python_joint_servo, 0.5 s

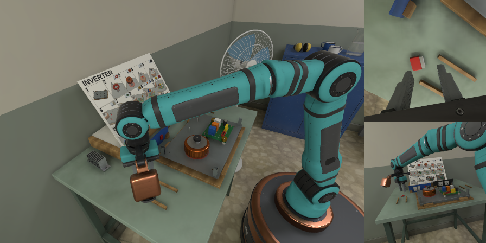R joints -58 18 85 -2 77 -98, 471 653 885, 2 -2 -100, -40 -92 1, 39. Base. Camera 77 818 1385, 62 -53 -58, -66 -75 -1
arm.servo_j([-1.019, 0.308, 1.490, -0.029, 1.343, -1.703])
arm.gripper.move(0.039)
base.move(0.000, 0.000, 0.000)

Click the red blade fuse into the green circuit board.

arm.servo_j([-1.010, 0.343, 1.485, -0.001, 1.305, -1.699])
